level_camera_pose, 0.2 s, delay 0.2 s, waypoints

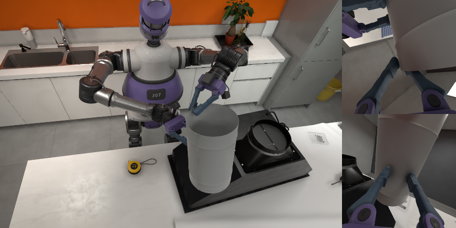R 121 638 426, 59 -26 -76, -79 1 -62, 40. L 110 505 446, -53 52 -67, 65 -26 -72, 0. Camera 1034, 5 76 64, 100 -6 0
R530660356559474424421501438040 L527626362447552433565474428000

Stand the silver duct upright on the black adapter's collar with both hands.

R538648359564471429426499433040 L534615365452550428569470434000
